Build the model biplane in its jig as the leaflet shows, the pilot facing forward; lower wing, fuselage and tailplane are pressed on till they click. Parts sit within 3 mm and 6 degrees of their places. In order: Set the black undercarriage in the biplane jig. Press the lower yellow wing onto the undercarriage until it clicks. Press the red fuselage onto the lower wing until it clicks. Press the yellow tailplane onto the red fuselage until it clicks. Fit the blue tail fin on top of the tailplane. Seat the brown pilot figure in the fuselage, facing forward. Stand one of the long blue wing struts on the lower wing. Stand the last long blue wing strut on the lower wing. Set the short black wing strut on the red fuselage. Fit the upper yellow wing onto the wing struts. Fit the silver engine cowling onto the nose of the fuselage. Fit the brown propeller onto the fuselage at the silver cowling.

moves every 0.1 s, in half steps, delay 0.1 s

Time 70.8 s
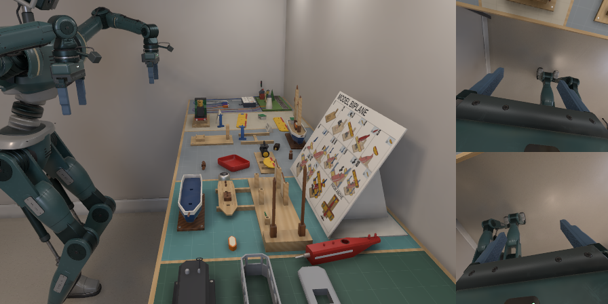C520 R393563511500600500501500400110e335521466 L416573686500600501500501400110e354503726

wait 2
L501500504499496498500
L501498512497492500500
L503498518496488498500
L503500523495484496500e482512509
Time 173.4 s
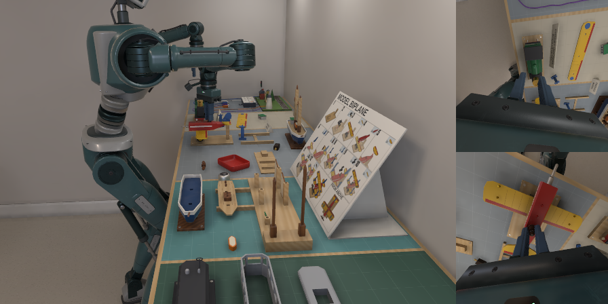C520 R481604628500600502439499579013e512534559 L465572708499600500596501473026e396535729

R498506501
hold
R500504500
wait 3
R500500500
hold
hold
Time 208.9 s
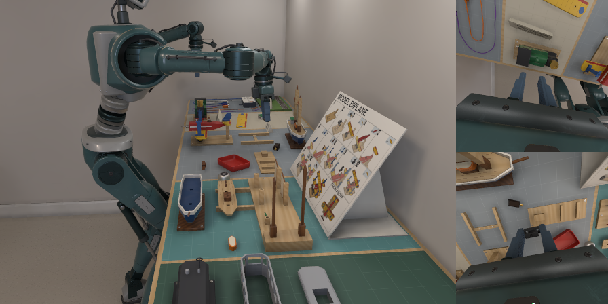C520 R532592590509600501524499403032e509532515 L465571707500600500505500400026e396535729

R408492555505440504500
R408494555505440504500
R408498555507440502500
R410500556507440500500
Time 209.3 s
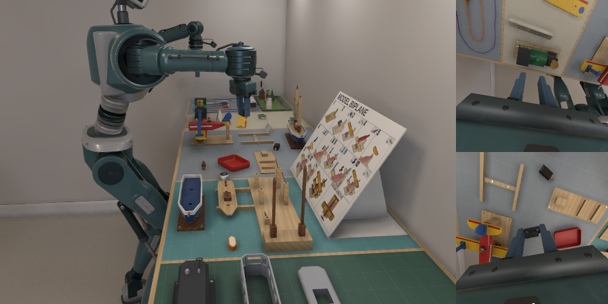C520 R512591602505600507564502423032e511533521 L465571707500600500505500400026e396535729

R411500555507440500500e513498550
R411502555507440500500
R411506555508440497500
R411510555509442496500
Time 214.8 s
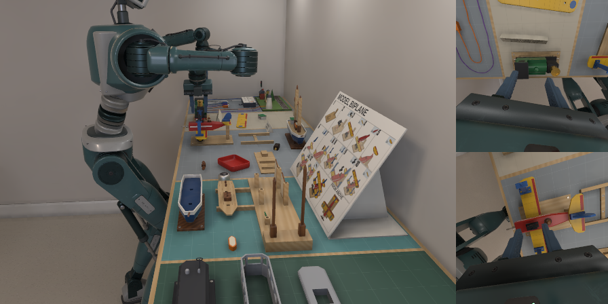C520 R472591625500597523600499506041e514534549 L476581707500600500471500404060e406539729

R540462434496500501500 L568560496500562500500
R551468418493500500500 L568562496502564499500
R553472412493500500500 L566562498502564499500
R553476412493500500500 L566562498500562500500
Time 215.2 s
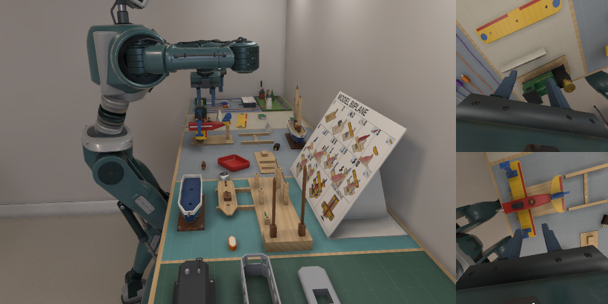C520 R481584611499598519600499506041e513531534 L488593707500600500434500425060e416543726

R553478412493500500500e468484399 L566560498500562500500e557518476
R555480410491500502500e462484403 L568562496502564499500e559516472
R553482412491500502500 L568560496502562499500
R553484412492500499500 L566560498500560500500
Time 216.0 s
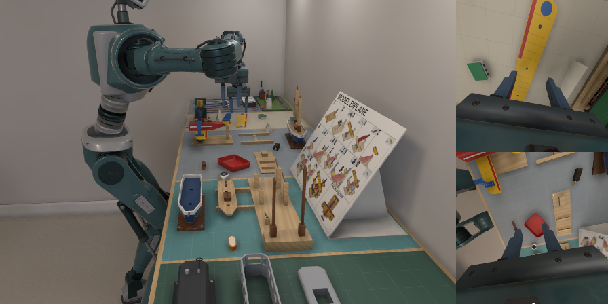C520 R508575569500600508600500506041e493528491 L515619706499600500400499502060e442553711

R556484412493500500500 L510508500
R555486413492498499500
R548488421492498499500
R541490431493500500500
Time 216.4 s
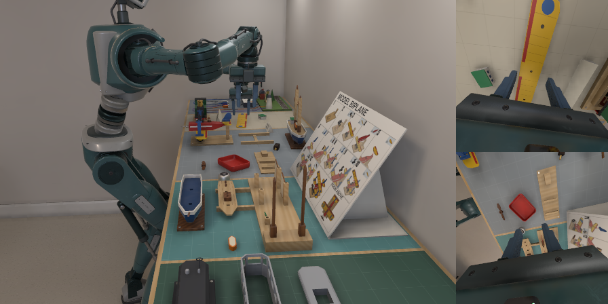C520 R519572553500600503600500506041e486529484 L517620706500600500400500507060e443553710

R531494451
R518496471
R508498487
hold
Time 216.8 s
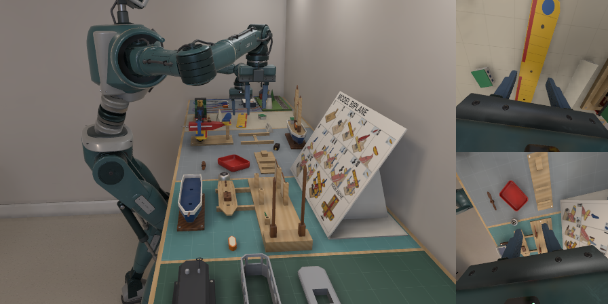C520 R524571543499600501600501506041e482530481 L517620706500600500400500506060e443553711

R501500502
hold
hold
hold
L503512498498502501500
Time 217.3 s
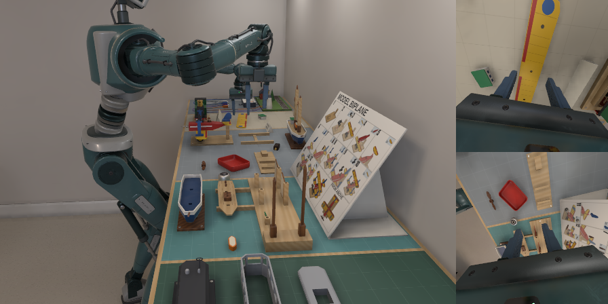C520 R525571543500600500600500506041e482530481 L517620706500600500400500506060e443553711

L506522495497502502500
L506526495
L503520498
L502512499499500498500
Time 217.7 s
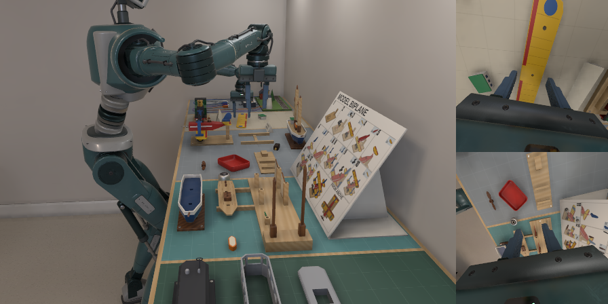C520 R525571543500600500600500506041e482530481 L518623705499600499400499507060e445555708

hold
L500500500
hold
hold
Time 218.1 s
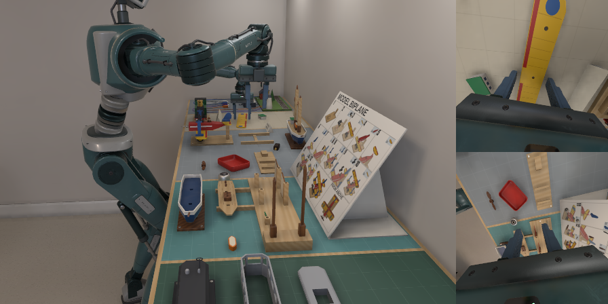C520 R524571543500600500600500506041e482530481 L518625705500600498400500507060e445556708

L500504500
L500508500
L500508500
L500508500
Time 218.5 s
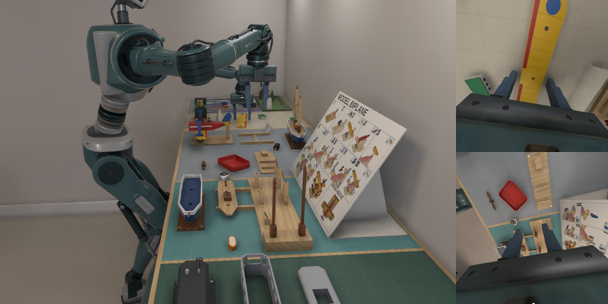C520 R525571543500600500600500506041e482530481 L518626705500600498400500507060e445556708

L500508500
L500508500
L500500500
hold
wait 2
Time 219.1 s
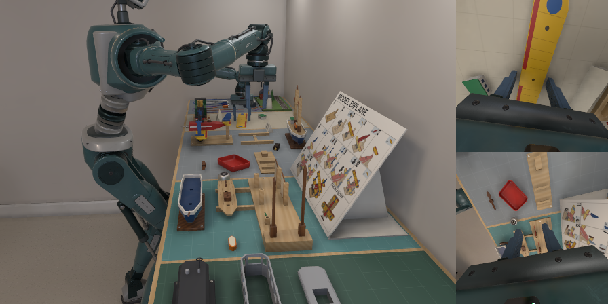C520 R524571543500600500600500506041e482530481 L518627705500600498400500507060e445557708

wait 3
L500498500
L500498500500500500493
hold
L500500500500500500493
L500500500500500500493
L500500500500500500493
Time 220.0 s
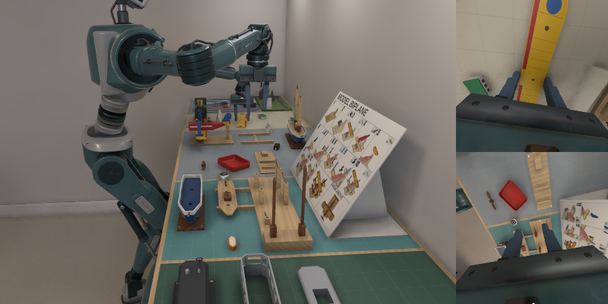C520 R524571543500600500600500506041e482530481 L518627705500600498400500507050e445557708

hold
hold
L500500500500500500493
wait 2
L500484500
L499464498
L495438494
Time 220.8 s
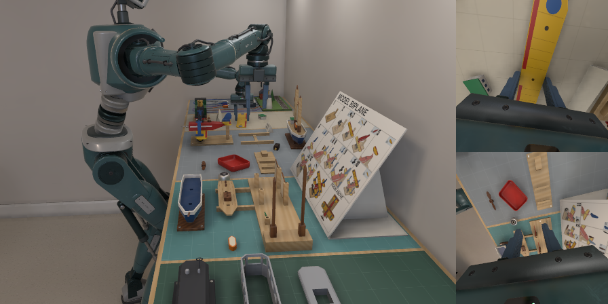C520 R525571543500600500600500506041e482530481 L518626705500600498400500507048e445556708

L489418483
L479410466500498500500
L467414447500496503500
L459426433500496503500
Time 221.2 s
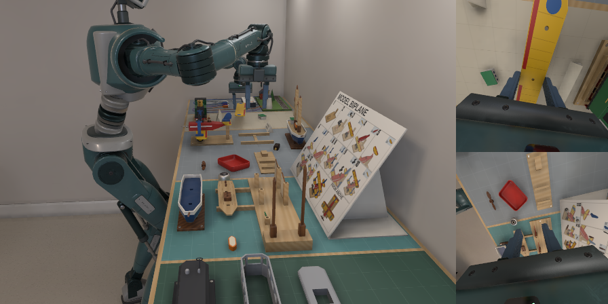C520 R525571543500600500600500506041e482530481 L515609700500600499400500507048e442550713

L455438424500496500500e487478515
L450450418500496500500
L447458414498496501500
L447468410498496501500
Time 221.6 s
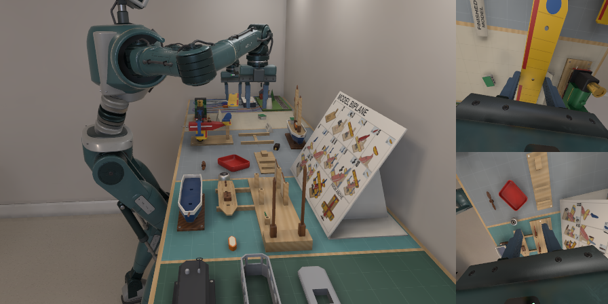C520 R524571543499600500600500506041e482530481 L506595685500600499400500504048e439546716

L447474407501496502500
L444480404501496502500
L444484404498494501500
L444490407498494501500
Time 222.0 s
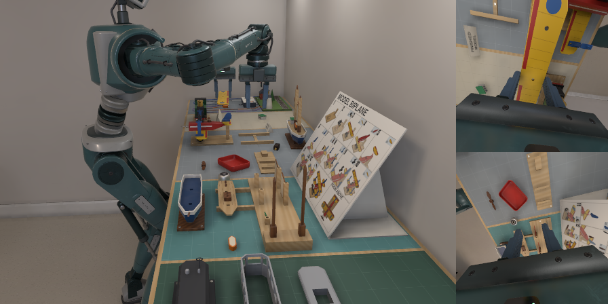C520 R525571543500600500600500506041e482530481 L494589665500600500400500500048e441546715

L443494405500496500500e535488476
L443500405500496500500e539480473
L445506408498496501500e544490462
L450514418498496501500
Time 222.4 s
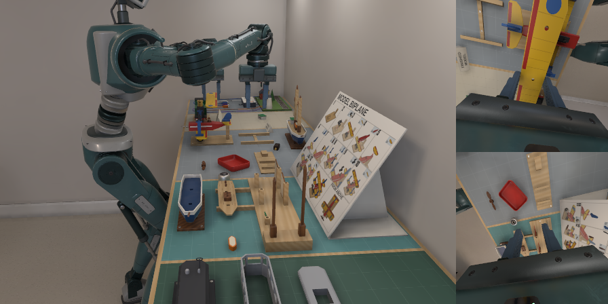C520 R525571543500600500600500506041e482530481 L482587644500600500400500496048e448544709

L457518430500496500500
L472522453
L486520475
L496512491
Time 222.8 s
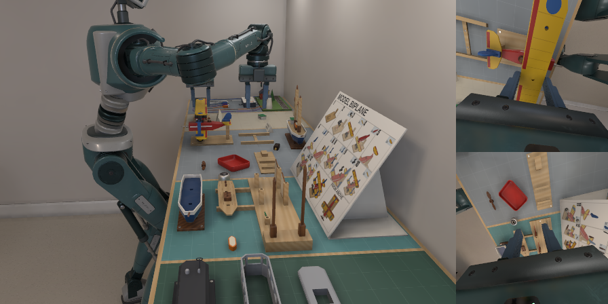C520 R524571543500600500600500506041e482530481 L473591629500600500400500494048e456547701

hold
L500500500
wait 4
L499504496
L498510491498500501500
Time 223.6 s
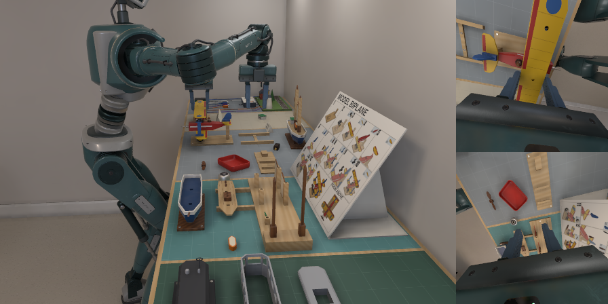C520 R524571543500600500600500506041e482530481 L472593628500600500400500494048e456548700

L499512488
L498510491
hold
hold
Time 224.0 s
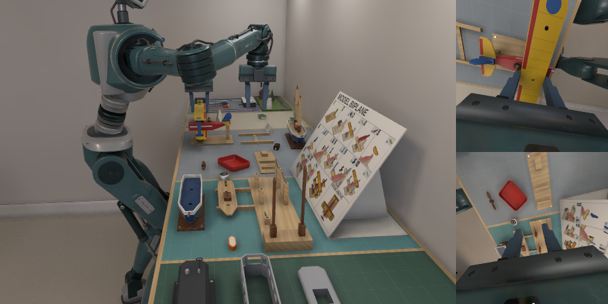C520 R525571543500600500600500506041e482530481 L472595626499600499400499494048e457549699

hold
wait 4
L502500499500502500500
hold
L500502500501502502500
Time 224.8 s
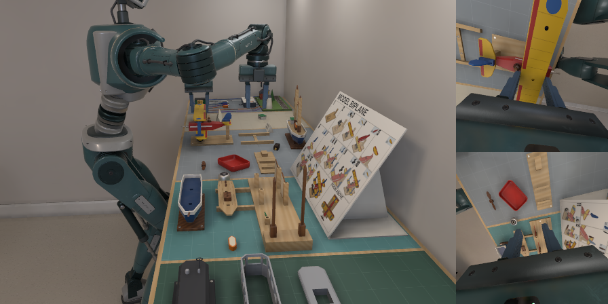C520 R525571543500600500600500506041e482530481 L472595626499600499400499495048e457549698

L500506500
L500510500500500500500
L500510500
L500508500
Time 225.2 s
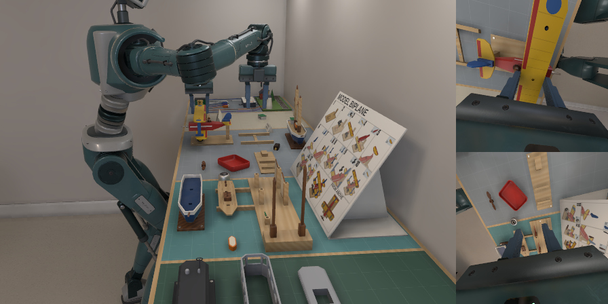C520 R525571543500600500600500506041e482530481 L472596626499600499400499495048e457550698

L500506500
L500506500
L500506500
L500506500
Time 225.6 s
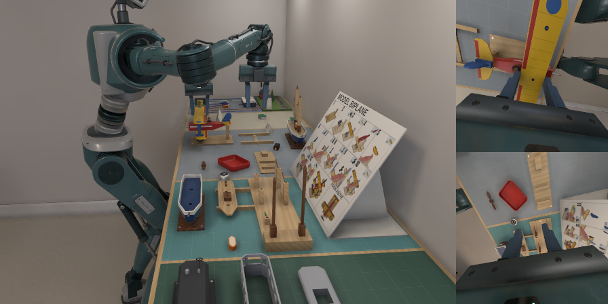C520 R524571543500600500600500506041e482530481 L472598626499600499400499495048e456551698

hold
hold
hold
L500502500500500500512
hold
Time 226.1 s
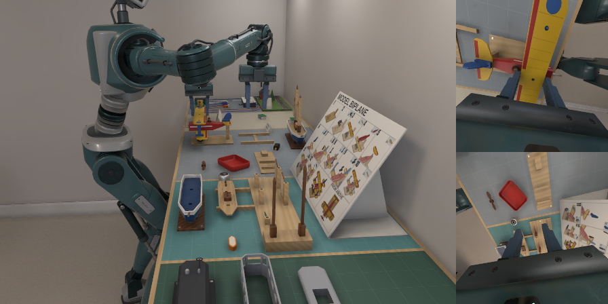C520 R524571543500600500600500506041e482530481 L472598626499600499400499495048e456551699

hold
hold
hold
hold
L500484500
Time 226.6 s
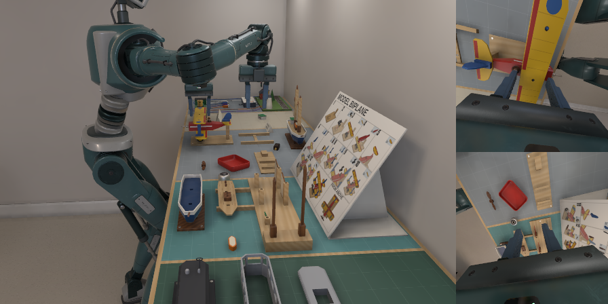C520 R524571543500600500600500506041e482530481 L472599626499600499400499495060e456551698

L503470500500500500489
L518460501500498500500
L537456502501494502500
L565462503503488500500
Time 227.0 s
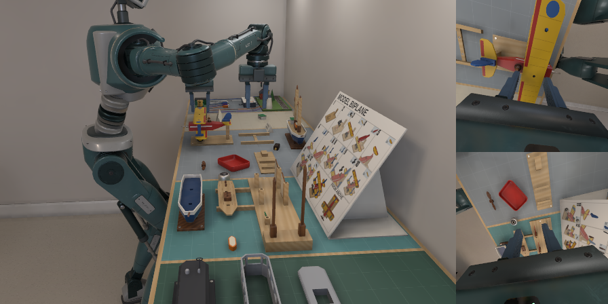C520 R524571543500600500600500506041e482530481 L473593626499600499400499495049e457548698

L591472504502486499500
L604484504500484500500
L606496504499484498500
L606508504500484497500
